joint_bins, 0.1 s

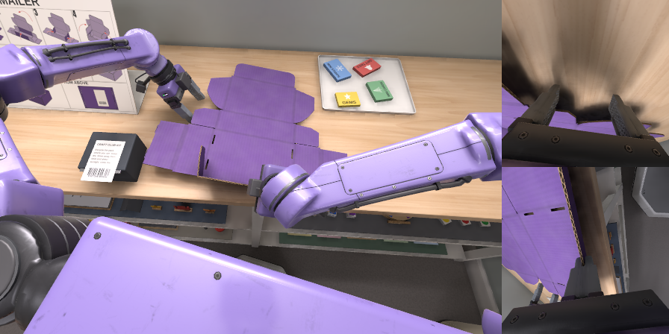R joints 106 16 70 134 -98 -75 50, 319 55 942, 36 29 -89, -91 -9 -39, 3. L joints 104 62 54 86 -34 -67 -58, 539 322 886, 6 -45 -89, 99 13 0, 81. Torso joints 766. Base. Head 17 63. Camera 111 18 1462, 43 13 -89, 29 -96 0

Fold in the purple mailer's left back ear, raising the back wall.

126 129 130 119 143 133 112 0 131 124 127 129 126 127 135 221 128 128 128 128 128 128
